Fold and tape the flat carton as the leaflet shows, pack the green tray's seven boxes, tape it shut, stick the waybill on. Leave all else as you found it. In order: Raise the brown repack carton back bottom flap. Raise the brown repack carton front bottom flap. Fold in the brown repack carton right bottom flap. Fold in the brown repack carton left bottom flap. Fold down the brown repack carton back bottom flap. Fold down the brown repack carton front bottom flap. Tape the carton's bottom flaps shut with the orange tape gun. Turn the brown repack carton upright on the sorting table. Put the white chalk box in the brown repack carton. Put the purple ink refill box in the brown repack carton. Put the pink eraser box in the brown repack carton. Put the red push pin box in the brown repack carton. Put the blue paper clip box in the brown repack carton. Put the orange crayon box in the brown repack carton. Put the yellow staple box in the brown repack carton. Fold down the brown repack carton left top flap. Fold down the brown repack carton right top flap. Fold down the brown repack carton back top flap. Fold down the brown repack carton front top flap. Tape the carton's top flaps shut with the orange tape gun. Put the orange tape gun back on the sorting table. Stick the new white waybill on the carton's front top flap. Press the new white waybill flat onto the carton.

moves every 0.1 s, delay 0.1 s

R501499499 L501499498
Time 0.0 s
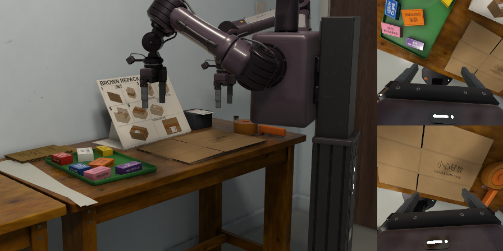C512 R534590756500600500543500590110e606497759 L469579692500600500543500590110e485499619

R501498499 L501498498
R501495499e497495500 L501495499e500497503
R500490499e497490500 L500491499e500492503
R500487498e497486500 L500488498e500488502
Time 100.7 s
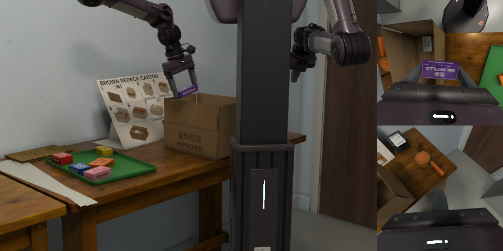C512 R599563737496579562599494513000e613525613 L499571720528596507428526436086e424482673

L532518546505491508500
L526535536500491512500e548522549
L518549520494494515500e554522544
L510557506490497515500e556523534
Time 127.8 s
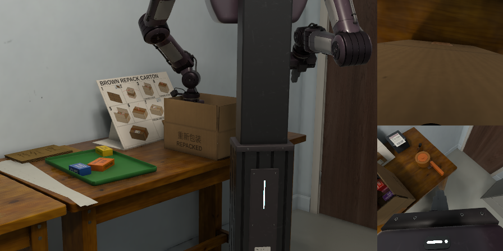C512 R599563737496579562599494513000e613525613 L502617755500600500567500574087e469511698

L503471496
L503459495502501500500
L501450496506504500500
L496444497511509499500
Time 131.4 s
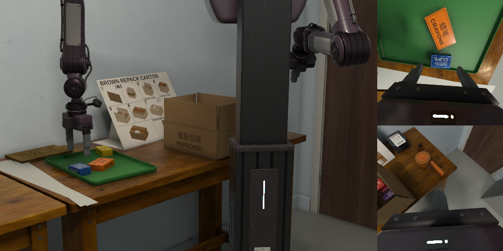C512 R599563737496579562599494513000e613525614 L408614661501600500570499428087e416471642

L502525498500502501500
L502524499
L501521499
L501515499e504515506
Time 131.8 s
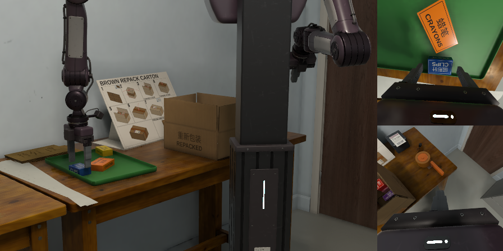C512 R599563737496579562599494513000e613525614 L409624661500600500568500427087e418481643

L501509499
L501503501501500500500
hold
hold
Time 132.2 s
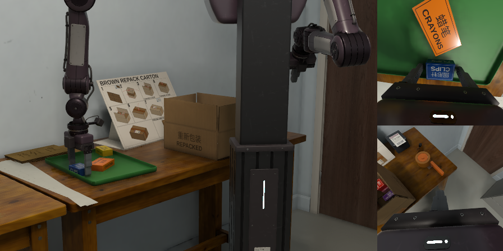C512 R599563737496579562599494513000e613525614 L409629661500600500568500427087e419486645

L500499499500500500460
L500499499500500500460
L501499499500500500460
L501499499500500500460
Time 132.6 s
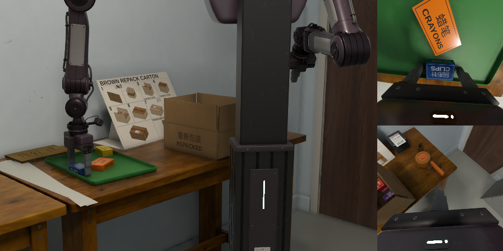C512 R599563737496579562599494513000e613525614 L409629661500600500568500427082e419486645

L501499499500500500460
L501499499500500500490
L501498499500500500490
L501494499500500501490
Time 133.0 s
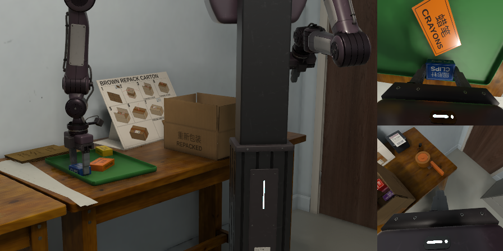C512 R599563737496579562599494513000e613525614 L409629661501600500568500427064e419486645

L501488500500500500500
L504477504499500498500
L509467509498501496500
L516460518497502494500
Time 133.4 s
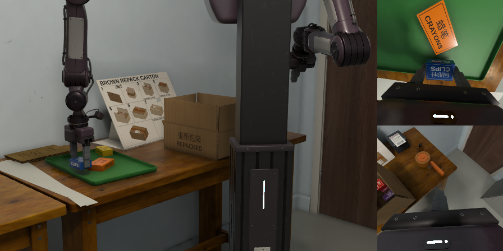C512 R599563737496579562599494513000e613525614 L410622662502600499568498427064e418481644

L524455527496505491500
L530453534499509490500
L534453537504511489500
L538455539510514489500
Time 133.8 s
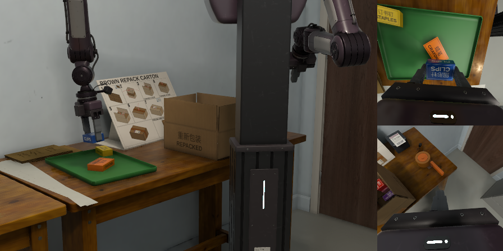C512 R599563737496579562599494513000e613525614 L423599677516599497557488419064e416465642

L541458540515516489500
L545460541518516488500
L548463541519515486500
L550466541519513485500
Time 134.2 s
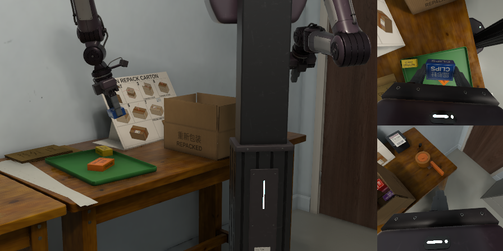C512 R599563737496578562599494513000e613525614 L440584692532594512537499407064e416458639

L552469541519512484500
L553472541517511484500
L555476540515511485500
L556480539512510486500
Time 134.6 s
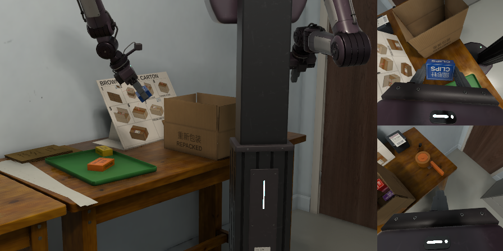C512 R599563737496579562599494513000e613525614 L463571711557578527522518404064e416459640

L557485538509509488500
L557492536506510491500
L557499534503511495500e509544537
L555509532501514503500e516543547
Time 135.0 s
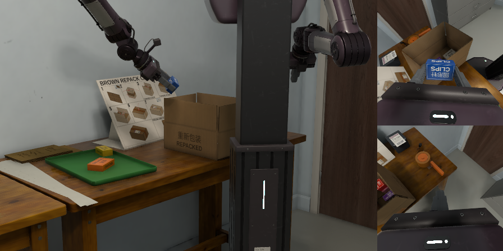C512 R599563737496579562599494513000e613525614 L488566727573563525510526404064e417474649

L553519529501517511500e524541556
L547530522500519520500e532533563
L538537516501521528500
L527539509502522534500
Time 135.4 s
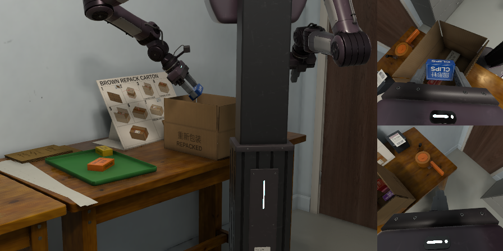C512 R599563737496579562599494513000e613525614 L510577739563578506478525406064e427492673

L517540504503522537500
L509539501504520535500
L504539499504517530500
L501542499504511521500
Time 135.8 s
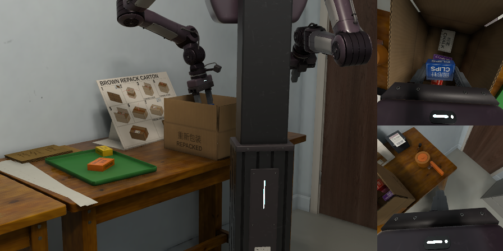C512 R599563737496579562599494513000e614525613 L517595742516599498440508420064e450498698

L500544499503506511500
L499544497501502504500
L498540497
L499531498
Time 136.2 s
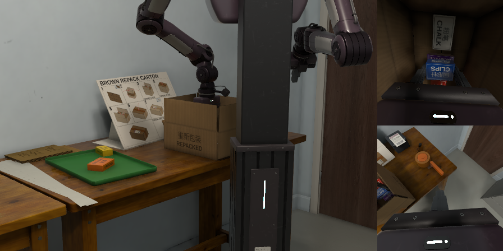C512 R599563737496579562599494513000e614525613 L517616742500600500433500426064e468506702

L500521499
L500512499
L500506498
hold
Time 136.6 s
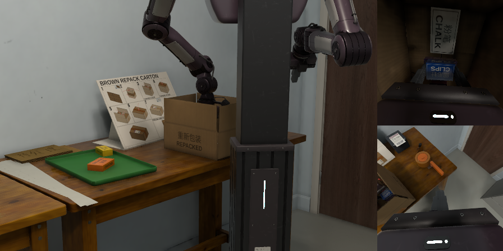C512 R599563737496579562599494513000e614525613 L517623742500600500433500426064e471509702

hold
L499499499
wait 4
L499499498
hold
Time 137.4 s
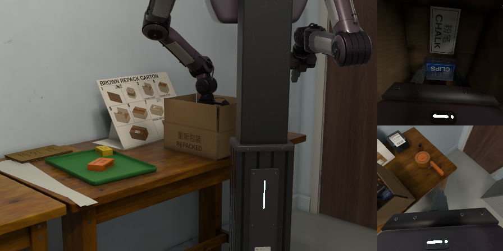C512 R599563737496579562599494513000e613525613 L517623741500600500433500426064e471509701

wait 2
L500500499500500500540
L500499499500501500540
L500499499500501500540
L500499499500500500540
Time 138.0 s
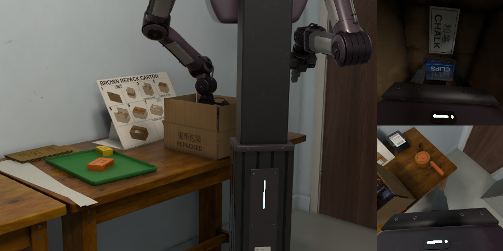C512 R599563737496579562599494513000e613525613 L517623741500600500433500426067e471509701

L500499499500500500529
hold
hold
hold
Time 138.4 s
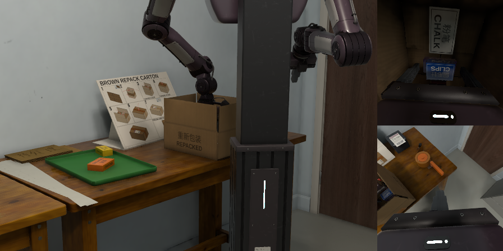C512 R599563737496579562599494513000e613525613 L517623741500600500433500426110e471509701

hold
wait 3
L499496499
L499492499
L500483500
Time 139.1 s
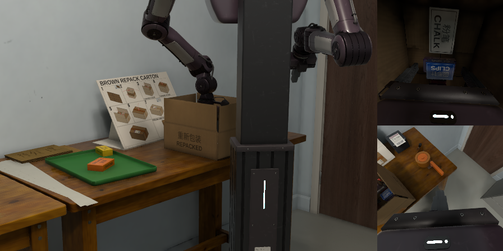C512 R599563737496579562599494513000e613525613 L516622741500600500432500426110e471509701

L500472499
L499460499500499499500
L499449500501499498500e475478504
L498443502501499493500
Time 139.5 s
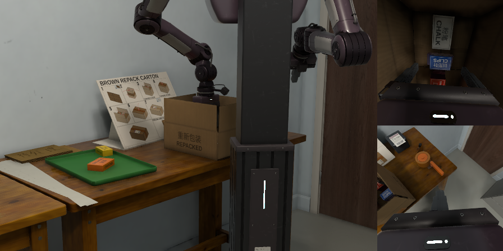C512 R599563737496579562599494513000e613525613 L516608741501600500433501426110e464504702

L495439503502498487500
L489438503502497483500
L484439500501496480500
L477442494499496481500
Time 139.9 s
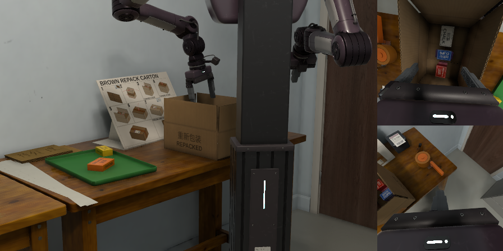C512 R599563737496579562599494513000e613525613 L513581743521598504438517424110e446493697

L469448486498497484500
L462458478498497489500
L456470470498497495500
L453483464499498500500
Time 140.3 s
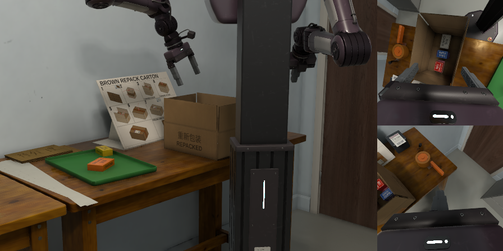C512 R599563737496579562599494513000e613525613 L498560736540592504447527420110e427483679

L451495461501498503500
L451506460504497505500
L451513461506496507500
L452520461506496508500
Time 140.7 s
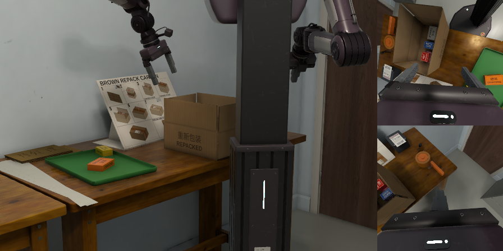C512 R599563737496579562599494513000e613525613 L475560720535593509448527419110e417472656

L454527462506495509500
L457531465505494509500
L458534466504494508500
L459538466502494508500
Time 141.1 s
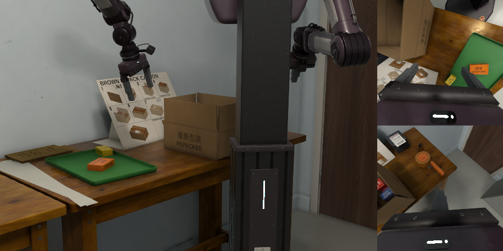C512 R599563737496579562599494513000e613526614 L455572704521596519451528417110e416460638

L460542467499493507500
L463544468497492507500
L465546469494492507500
L468547470491491506500
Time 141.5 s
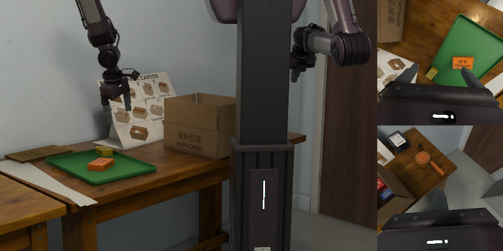C512 R599563737496579562599494513000e613526614 L437592690509598518458520411110e416459637

L471546472488491505500
L477538477489492504500
L485526483492494502500
L492514490495497502500
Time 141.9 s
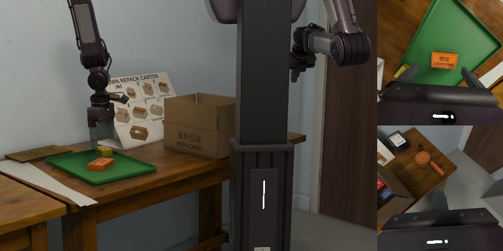C512 R599563737496579562599494513000e613526614 L425610679501600503469504405110e416471645

hold
L500500499
hold
L501499499
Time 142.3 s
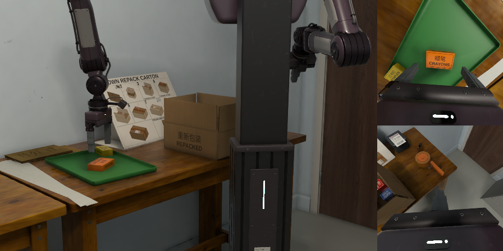C512 R599563737496579562599494513000e613525614 L423613677500600500470500404110e417475646

L501502499e500500505
L501508499
L501515501500501500500
L502523498
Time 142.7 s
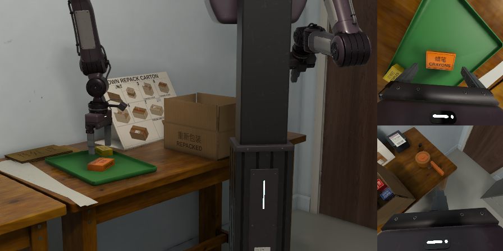C512 R599563737496579562599494513000e613526614 L423616678500600500470500405110e417476648

L502525500500501500500
L501523499
L501518500
L501512499
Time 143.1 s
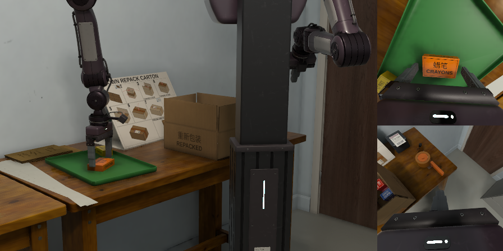C512 R599563737496579562599494513000e613526614 L423627677500600500469500405110e419484653

L501505499
L501501499
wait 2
L501499499500500500460
L501499499500500500460
L500499499500500500460
hold
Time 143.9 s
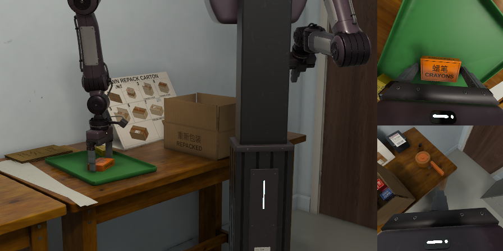C512 R599563737496579562599494513000e613526614 L424629677500600500469500405110e420487655

hold
L501499500500500500460
L501499500500500500490
L501499500500500500490
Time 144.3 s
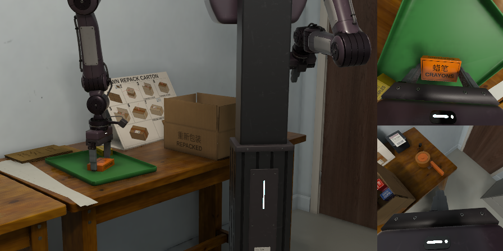C512 R599563737496579562599494513000e613526614 L423629677500600500469500405089e420487655

L501498499500500500490
L501494499
L502488500
L506479504
L513470509501501501500
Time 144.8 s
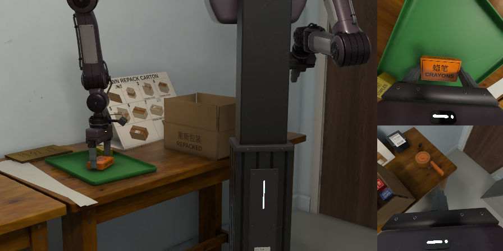C512 R599563737496579562599494513000e613526614 L424627678500600500469500405089e420485654

L524465517
L534463526501502501500
L541462532501503502500
L544462535502503502500
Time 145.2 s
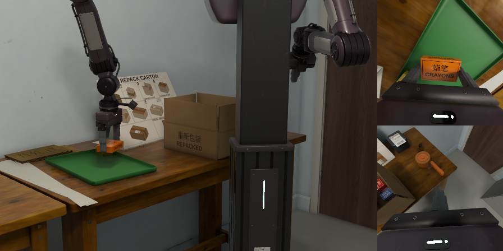C512 R599563737496579562599494513000e613526614 L433612685499600501467501406089e417477650

L544462535503503501500
L545463535503504500500
L545463535504504500500
L546463535505505500500
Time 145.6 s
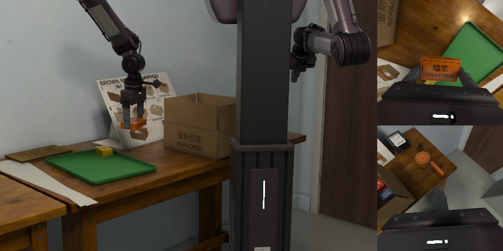C512 R599563737496579562599494513000e613526614 L453596701497600505462504408089e417477654

L547463535505506499500
L548464535506506498500e509506531
L549466535507506498500
L551468534507507497500
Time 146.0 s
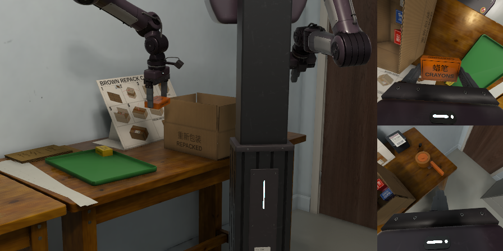C512 R599563737496579562599494513000e613525614 L473579717500599514455512412089e420480665

L555473532506509495500
L558481529506510494500
L560496522503510494500
L559511515499510495500e532518538
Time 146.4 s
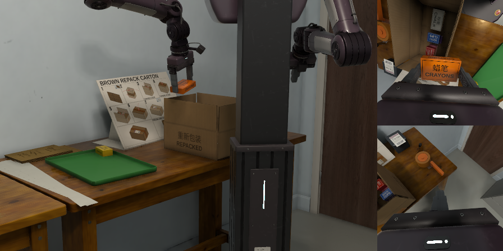C512 R599563737496579562599494513000e614525613 L497568731509597523445524420089e428484680

L552529505494508499500e540521538
L544543497490506503500e548525535
L534552490489504507500e552527529
L526555487490502509500e554526522
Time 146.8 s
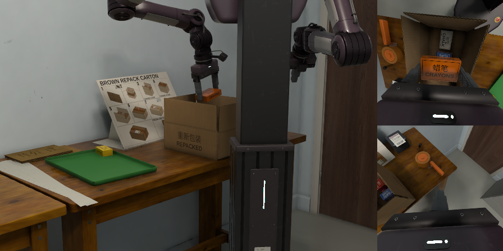C512 R599563737496579562599494513000e614525613 L520580735513598513436518426089e446494697

L518554487493501508500
L512551488496500506500
L507547491498500503500
L505540494
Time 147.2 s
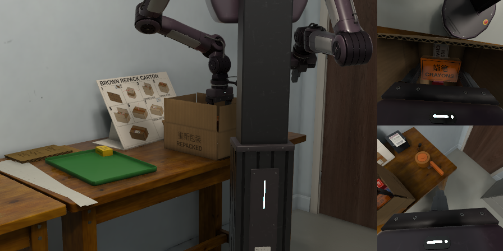C512 R599563737496579562599494513000e614525613 L530604730501600500433501426089e466505702

L502531496
L501521497
L500512498
L500505499
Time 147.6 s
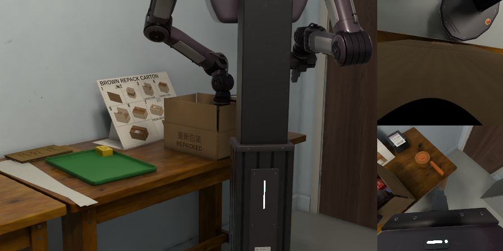C512 R599563737496579562599494513000e614525613 L531619728500600500433500426089e473511700

L500501499
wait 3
L499500499500500500516
hold
hold
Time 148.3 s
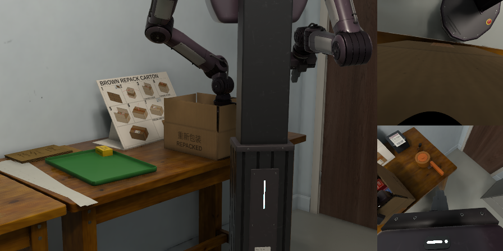C512 R599563737496579562599494513000e614525613 L531621728500600500433500426089e474511700

hold
hold
L500499499
L500496499
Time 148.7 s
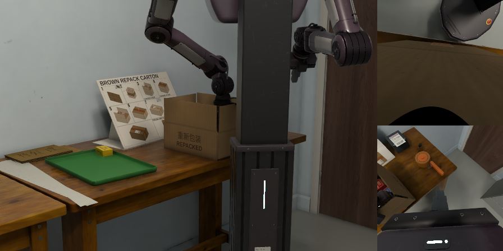C512 R599563737496579562599494513000e614525613 L531621728500600500433500426105e474511700

L500491499
L499483500
L497472502
L494460505501499500500
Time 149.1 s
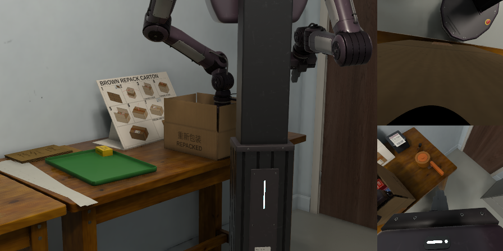C512 R599563737496579562599494513000e614525613 L531615728500600500433500426105e472510700

L490452508502497500500
L485447512506494499500e472478504
L480446516510489498500
L474447519513484497500
